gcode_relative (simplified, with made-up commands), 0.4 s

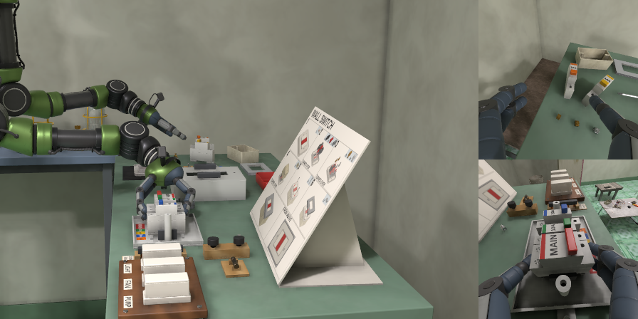R 505 -365 39, -1 -83 -56, -100 1 0, 73, tips 0 -41 144, 12 49 147, -12 49 146. L 583 353 83, 79 21 -57, 26 -97 0, 95, tips 0 57 145, 12 -56 147, -12 -56 147. Base. Camera 423 -1741 468, 17 96 -22, 98 -17 2

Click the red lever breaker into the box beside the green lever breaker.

T1 G91 G1 X-0.2 Y0.1 Z10.0 A0.0 B0.0 C0.0 S75.9
T1 M100 (thumb) 0.0 -44.6 15.0
T1 M100 (index) 0.0 40.7 6.2
T1 M100 (middle) 0.0 40.7 6.2
T2 G91 G1 X4.0 Y-5.3 Z12.1 A-1.8 B-8.4 C4.3 S95.9
